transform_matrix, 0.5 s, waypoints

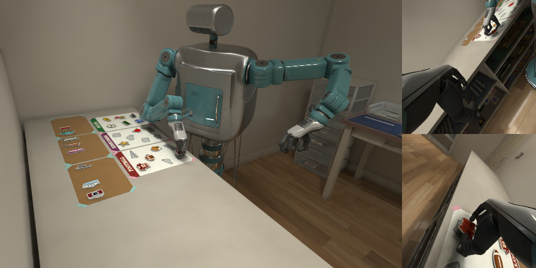R 349 23 15, 0 0 -100, 67 75 0, 23, tips 17 20 107, 17 71 108, 6 45 63. L 273 459 132, 0 0 -100, -77 64 0, 28, tips 16 -17 107, 16 -76 107, 6 -44 75. Base. Camera 1115 546 535, -80 -44 -41, -51 86 7
right matrix: -0.745 0.667 0.004 0.349 0.667 0.745 0.002 0.023 -0.002 0.004 -1.000 0.015; gripper: 0.023; thumb: 0.017 0.020 0.107; index: 0.017 0.071 0.108; middle: 0.006 0.045 0.063
left matrix: -0.643 -0.766 -0.002 0.273 -0.766 0.643 -0.003 0.459 0.003 -0.001 -1.000 0.132; gripper: 0.028; thumb: 0.016 -0.017 0.107; index: 0.016 -0.076 0.107; middle: 0.006 -0.044 0.075
base: 0.000 0.000 0.000

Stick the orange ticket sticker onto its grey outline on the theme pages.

right matrix: -0.754 0.657 0.003 0.350 0.657 0.754 0.000 0.024 -0.002 0.002 -1.000 -0.004; gripper: 0.007; thumb: 0.017 0.024 0.105; index: 0.017 0.065 0.106
left thumb: 0.017 -0.017 0.106; index: 0.016 -0.077 0.107
